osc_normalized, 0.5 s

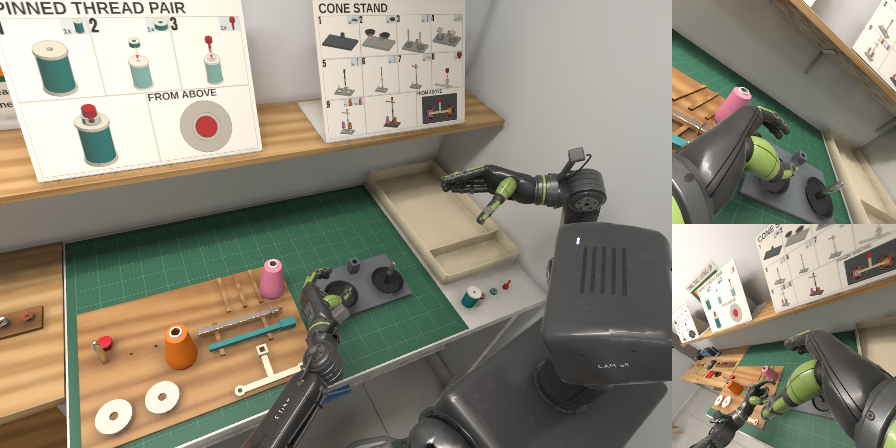R 357 -201 1183, 16 90 -42, 99 -17 0, 96, tips 15 -12 123, 21 106 124, 4 106 125, -13 107 122, -28 104 102. L 451 5 929, 32 -91 -27, -95 -32 -4, 44, tips 15 -17 125, 24 -76 126, 6 -77 125, -10 -40 66, -21 -39 60. Base. Camera 43 415 1681, 53 -48 -70, -56 -81 14

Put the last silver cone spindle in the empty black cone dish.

[-0.003, 0.001, 0.001, 0.000, 0.000, 0.000, -1.00, 0.000, 0.000, 0.000, 0.000, 0.000, 0.000, 0.000, 0.000, 0.000, 0.000, 0.000, 0.000, 0.000, 0.000, 0.000, 0.043, 0.460, 0.040, 0.154, 0.016, 0.519, 0.08, 0.000, 0.000, 0.000, 0.000, 0.000, 0.000, 0.000, 0.000, 0.000, 0.000, 0.000, 0.000, 0.000, 0.000, 0.000, 0.000, 0.000, 0.000]
